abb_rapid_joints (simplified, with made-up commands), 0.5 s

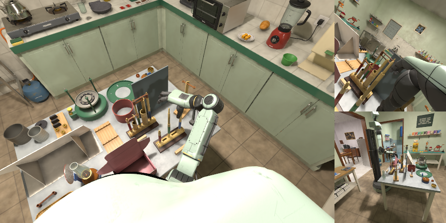R joints 65 18 95 58 -95 -65, 472 -374 278, 36 10 -93, 89 25 37, 108, tips 19 -7 149, 31 120 150, 8 120 150, -13 48 80. Torso joints 765. Base. Head -39 55. Camera 86 -46 974, 45 -36 -82, -63 -78 0
MoveAbsJ [65.3,18.2,95.2,58.1,-94.6,-65.4], v10, fine, tool0;
g_MoveTo 107.9;
Set_thumb [19.4,-7.3,149.0];
Set_index [30.9,119.8,149.6];
Set_middle [8.2,119.6,149.8];
Set_ring [-13.4,48.5,79.5];
Set_torso [764.7];
Set_base [0.0,0.0,0.0];
Set_head [-39.0,55.1];

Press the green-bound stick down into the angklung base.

MoveAbsJ [65.0,16.4,97.8,57.9,-94.7,-64.5], v30, fine, tool0;
Set_index [30.9,120.0,149.6];
Set_middle [8.2,119.3,149.7];
Set_ring [-13.4,48.5,79.0];
